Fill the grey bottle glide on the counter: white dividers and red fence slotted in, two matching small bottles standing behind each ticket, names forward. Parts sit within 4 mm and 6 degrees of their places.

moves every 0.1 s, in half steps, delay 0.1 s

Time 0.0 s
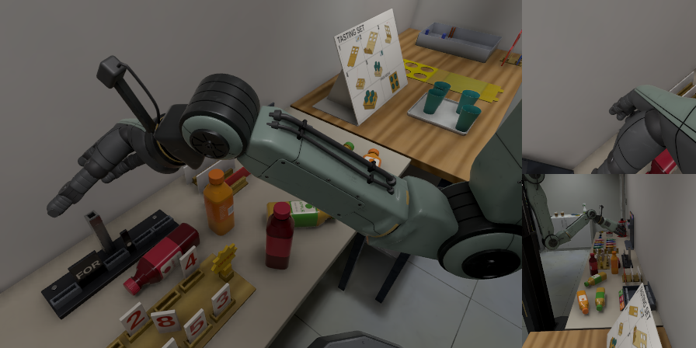C542 R439580332420551467481530594115t519487648i527625649m505626650r484626645e572580313

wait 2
Ri501500500m501500500r500488501
Ri502500500m502500500r500451492
Ri503500500m502500500r502430465
Rm502500500r503439437
Rr504471444
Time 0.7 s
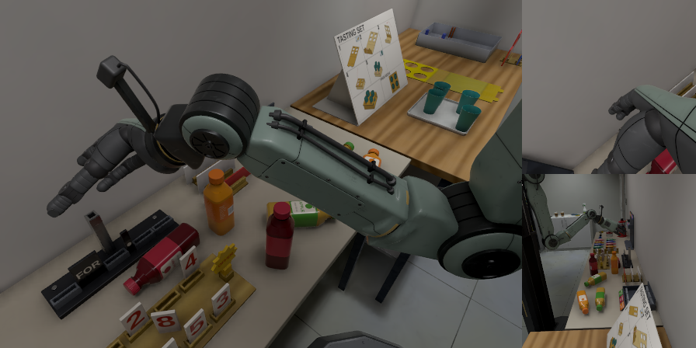C542 R439580332420551467481530594115t519487648i529625649m507626650r483578637e572580313

hold
Rr500500491
Ri500499500
R503504508503496498500t500504501i500494501m500496500
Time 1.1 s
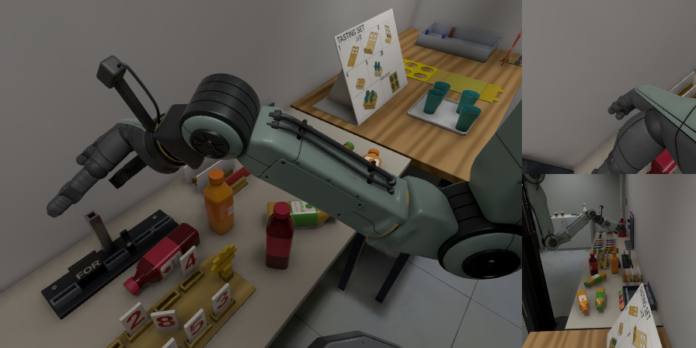C542 R439580332420551467481530594115t519487647i530625649m508626650r487549581e572580313

R509510520508492494500t500507501i500491501m500493500
R520522540513488491500t500510501i500489500m500490500
R528532559517484489500t500510500i500489500m500489500
R534540571517482486500t500510500i500490500m500489500
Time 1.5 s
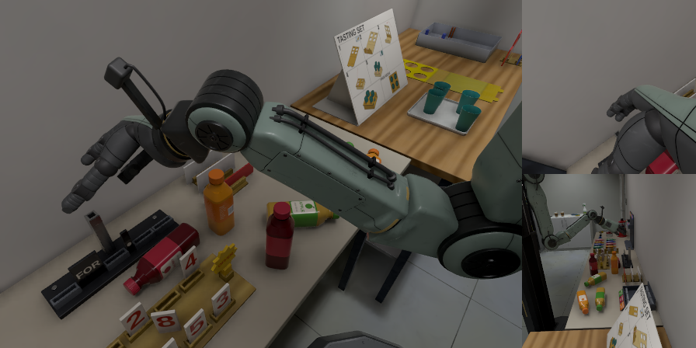C542 R442583337424556466476525594104t520494649i530615650m508619650r487549580e573580313

R537544579519482485500t500511500i501490500m500489500
R536546582522482485500t500511500i500489500m500489500
R536546582523480484500t500512500i500489500m500489500
R538548581523480484500t500511500i500489500m500489500
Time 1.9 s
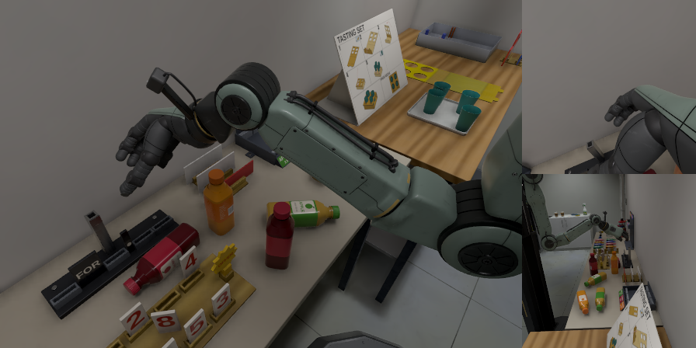C542 R450593353436568465465515592077t520507649i531602650m508605650r487549580e575580314

R539546582522480485500t500510500i500489500m500489500
R538546581520480484500t500510500i500489500m500489500
R538548581522482483500t500509500i500489500m500489500
R538548581523482484500t500509500i500489500m500489500
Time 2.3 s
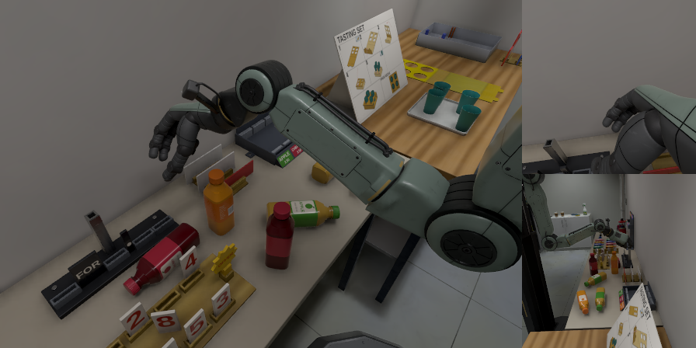C542 R459604372450580467451505587051t520520649i531588650m508591650r487549580e573580316

R537548579523480484500t500510500i500489500m500489500
R538548578523480484500t500510500i500494500m500489500
R538546578522480485500t500511500i500495500m500495500
R536546575520482484500t500500499m500499500
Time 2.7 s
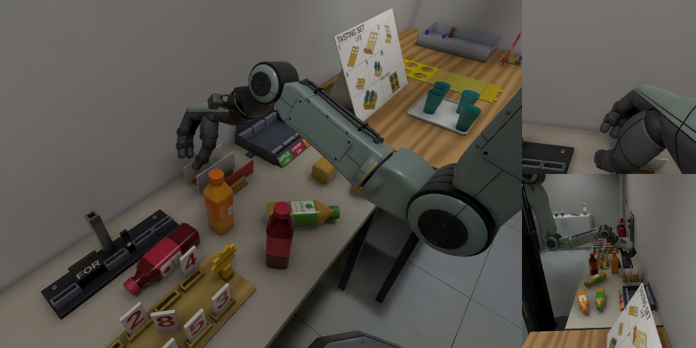C542 R468615389464590475439498579026t520531649i531575650m508577650r487549580e570579322

R533544570522482485500t501509497i499493498m500495498r500500498
R523542552517486489500t500501500i500499500m500498500r500500499
R516536530512490492500i500501500
R507524514508494494500t499500502r500500501
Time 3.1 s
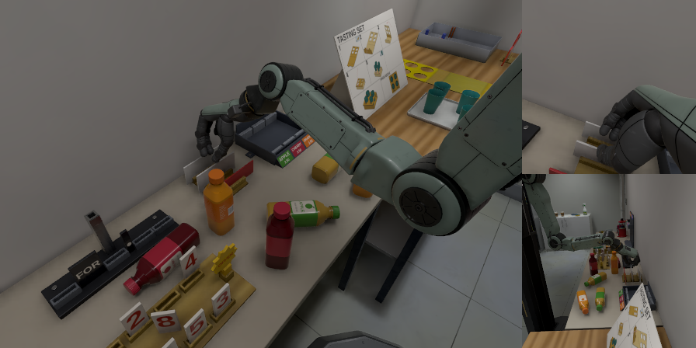C542 R476626405477596484428494569014t520539648i530571650m508573649r487549579e566578329

Rt500506499i500497499m500496499r500500499
Rt500502500i500501500m501500500r500500501
Ri500501500m500501500
Rr500500501
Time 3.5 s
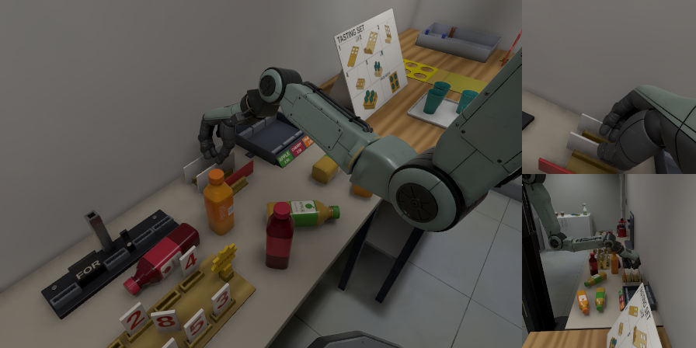C542 R476628406479597486426494567010t520541648i530571649m508571649r487549579e566578329

R500512500m500501500
R500530500t500499500
R498538501
R498536501
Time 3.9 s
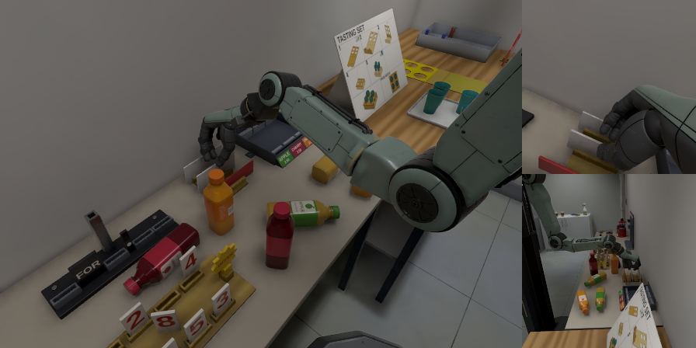C542 R476631406479597486426494567014t520540649i530573650m508573650r487549580e566578329

R500524500
R502510499
hold
hold
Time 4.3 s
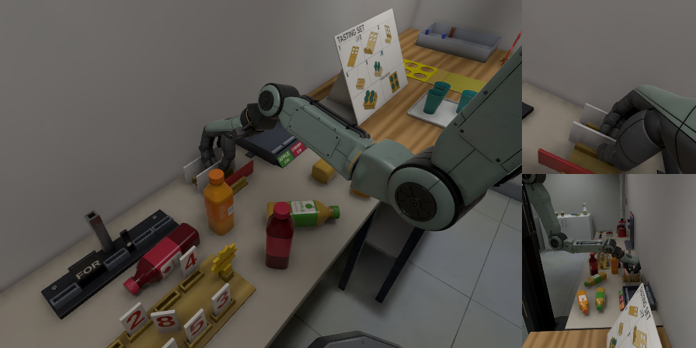C542 R476637406479597486426494567015t520539649i530573650m508573650r487549580e566578330

hold
Rt500504500i500497500m500496500
Rt500505500i500496500m500495500
R500500500i500496500m500495500
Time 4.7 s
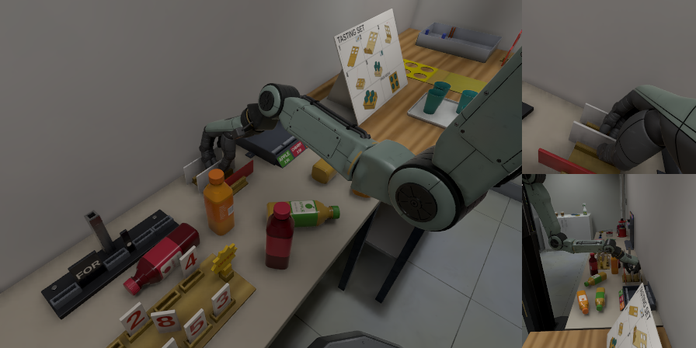C542 R476637406479597486426494567012t520541649i530572650m508572650r487549580e566578330

Rt500504500i500495500m500495500
Rt500504500i500495500m500495500
Rt500504500i500495500m500495500
Rt500499500i500495500m500499500
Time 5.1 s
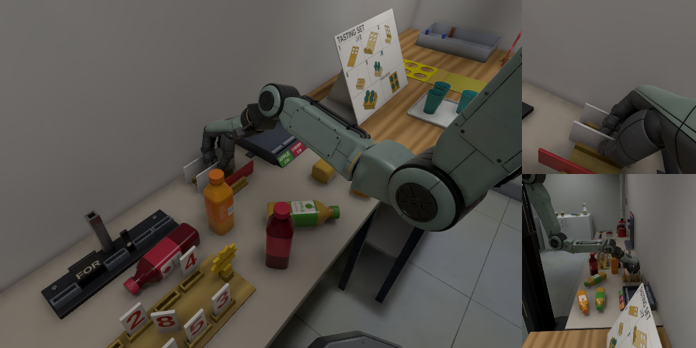C542 R476637406479597486426494567002t520545649i531566650m508566650r487549580e566578330

Rt500505498i500498499m499498498r500500499
Rt501513496i499496498m499495497r500500496
Rt502521493i498494497m499492496
R500492500t502519493i498493497r500500496
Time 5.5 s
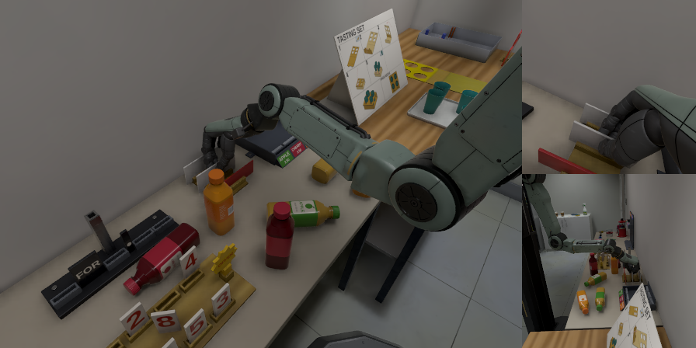C542 R476637406479597486426494567000t520546648i531565650m508565650r487549578e566578330

R500480500i498491496m499490495r500500497
R503466505499506498500r500500497
R512456511498516497500r500500497
R522460521498524497500m500491496r500500497
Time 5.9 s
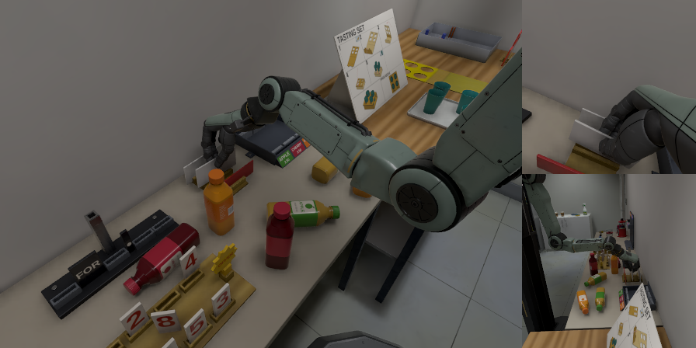C542 R477631407479597486429494570000t520547648i530565649m507565649r487549574e566578329

R534476532499530498500r500501497
R541486540499536498500
R542490541500536500500r500501497
R542492541500536500500
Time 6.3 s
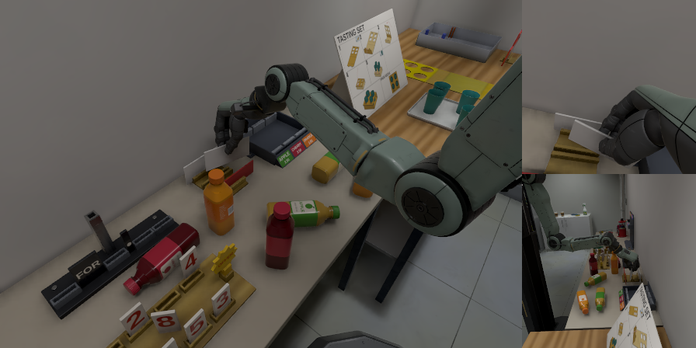C542 R484626415477597490448496585000t520547648i530565649m508565650r487550570e568578328

R543492538499536498500
R542492541501536497500r499502499
R541492542502536499500
R541494542502538499500
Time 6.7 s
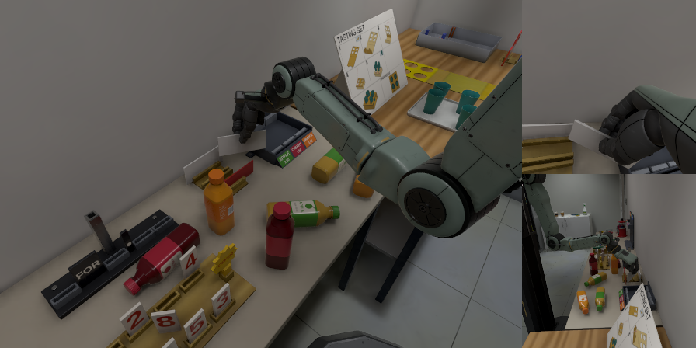C542 R494625424476597497473497596000t520547648i530565649m508565650r486551568e569578327

R538494542499538498500
R536496543499536498500
R536498546502536499500
R536500546502536499500
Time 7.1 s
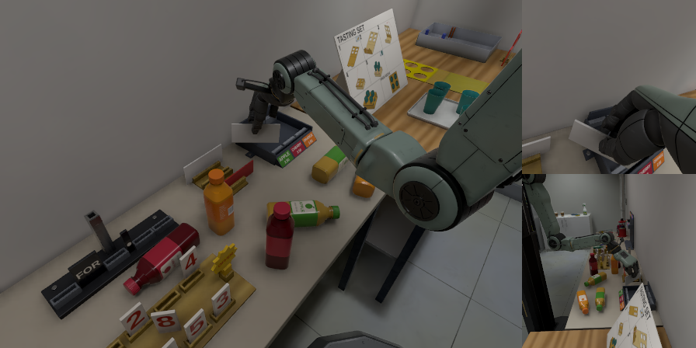C542 R502623434476597503501497600000t520547648i530565649m508565650r486552568e568578330

R535500544501536497500
R533498545501536497500
R531500546502536499500
R531502546502536499500
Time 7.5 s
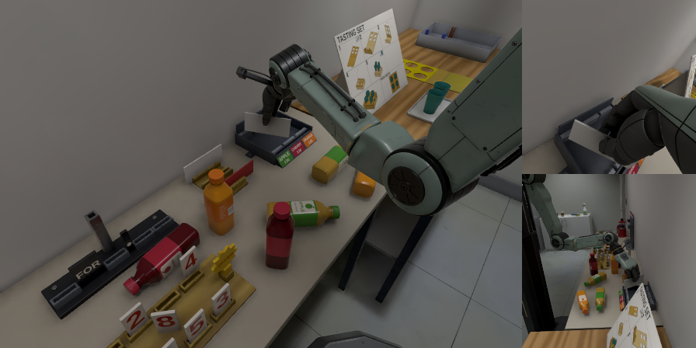C542 R510623444478597510528497596000t520547648i530565649m508565650r486552568e565576335

R531502546501538497500
R531500546501538497500
R531502546502536499500
R527506537503532498500
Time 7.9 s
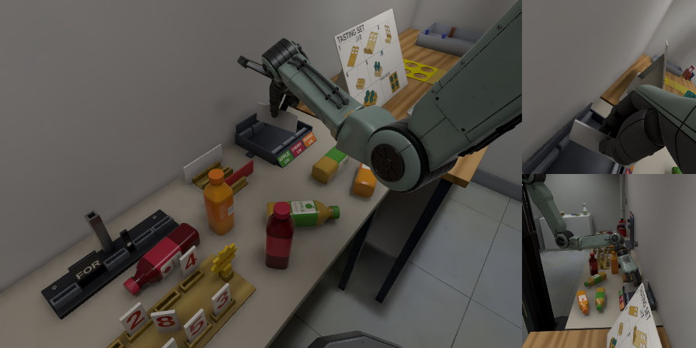C542 R517624455482597516554496584000t520547648i530565649m508565650r486552568e560573343

R518508524503526498500
R508508512504518499500
hold
R500500500
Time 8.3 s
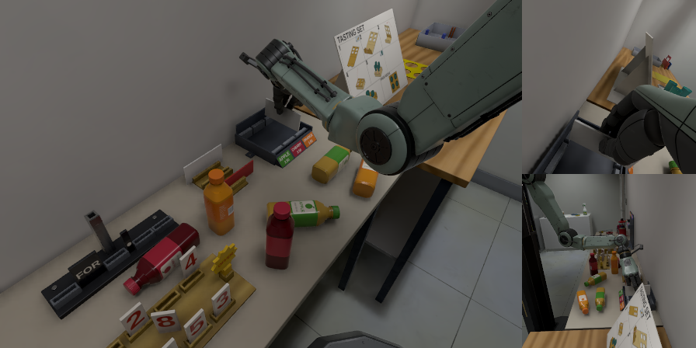C542 R521626460486597521567494574000t520547648i530565649m508565650r486552568e557570349

hold
hold
R496506505498498497500
R490514510497498492500
R488514511498498494500
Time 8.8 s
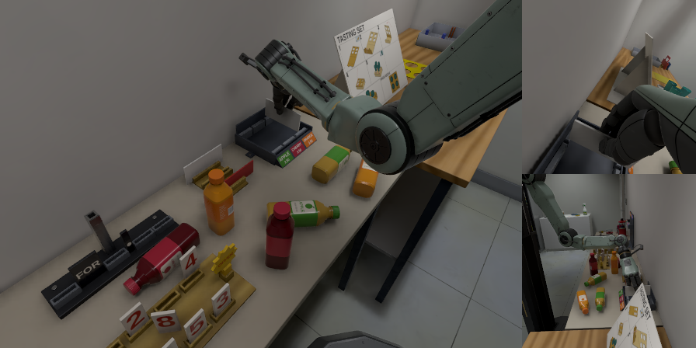C542 R521626460487597521567493574000t520547648i530565649m508565650r486552568e556570350

R493512504
R500512500
R502514499
R500516500
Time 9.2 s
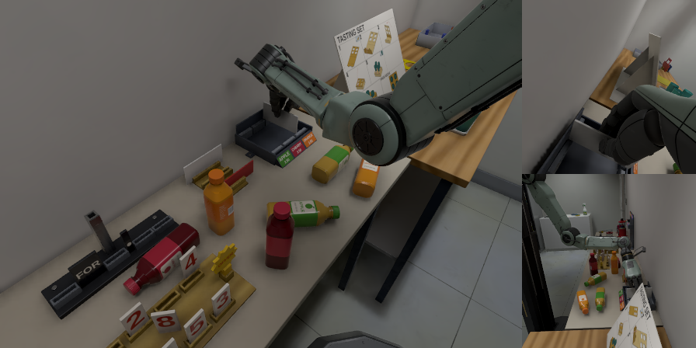C542 R519629462489597520566492575000t520547648i530565649m508565650r486552568e554568352

R500520500
R500516500
hold
R501504497
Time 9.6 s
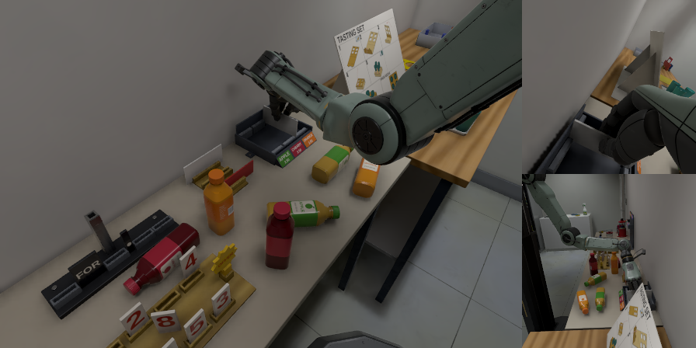C542 R519633462489597520566492575000t520547648i531565649m508565650r486552568e554568353

hold
hold
R502508499t503529487i497486494m498485492
R502518499t504537482i496482492m498481489
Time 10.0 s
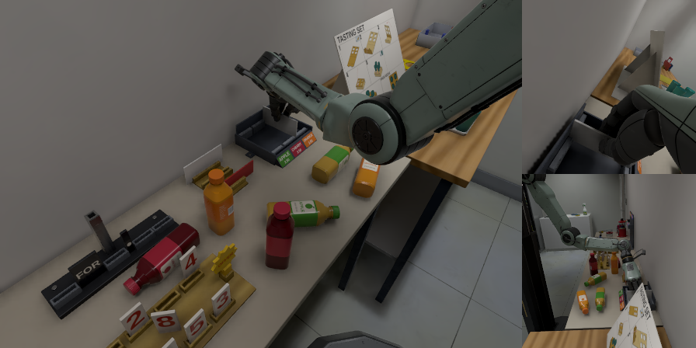C542 R519633462489597520566492575000t520547648i531565649m508565650r486552568e554568353

R502524499501500502500t505537481i496481492m498480489
R502526499t505537481
R502520496501500502500i496481491
hold
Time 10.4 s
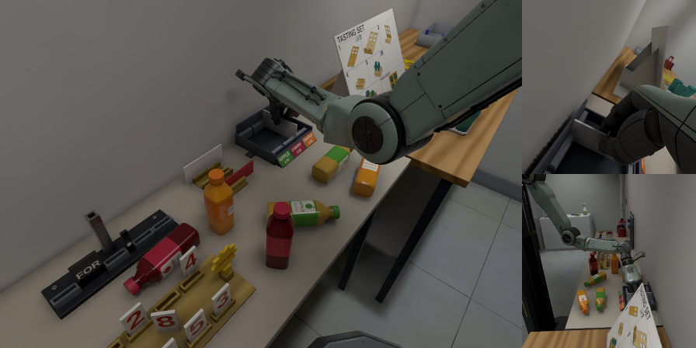C542 R519637462489597521566492575000t521548648i532564650m509565649r486552568e554568353

hold
R498510501
Rt502535483m496482490
Rt501518493i496492497m498491496
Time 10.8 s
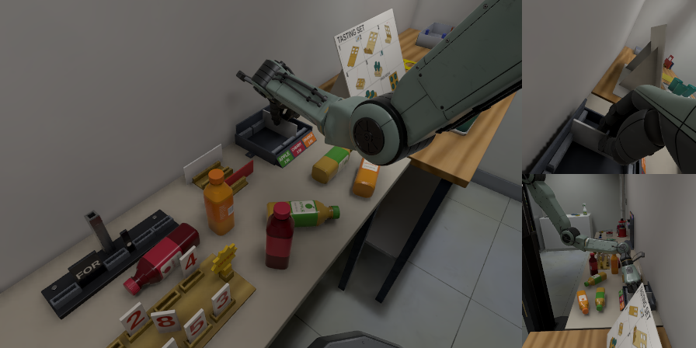C542 R520637461488597521566492574000t522548648i535564649m510564649r486552568e554568352

Rt501500500i499500500m500499500
Rt500499500i500501500m500501500
hold
Rt500500499i501501499m500501499
Rt500499499m500501499
